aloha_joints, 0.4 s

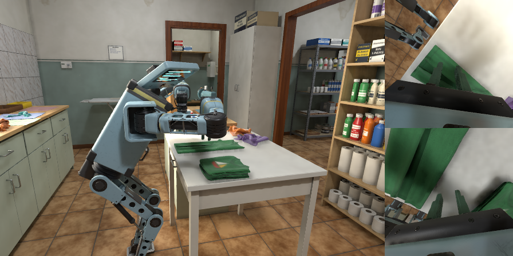R joints 122 34 -78 119 96 -100 39, 419 -116 923, -1 0 -100, 73 -68 -1, 31. L joints 152 29 -104 136 -71 73 41, 317 92 927, 1 0 -100, 87 49 1, 30. Torso joints 336. Base. Camera 61 -1280 1291, 22 94 -25, 97 -23 1
[2.655, 0.508, -1.811, 2.378, -1.231, 1.273, 0.708, 0.27, 2.126, 0.599, -1.367, 2.084, 1.678, -1.744, 0.675, 0.28, 0.336, 0.000, 0.000, 0.000]

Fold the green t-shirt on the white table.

[2.632, 0.511, -1.795, 2.386, -1.245, 1.289, 0.933, 0.27, 2.119, 0.610, -1.363, 2.129, 1.682, -1.743, 0.630, 0.28, 0.336, 0.000, 0.000, 0.000]
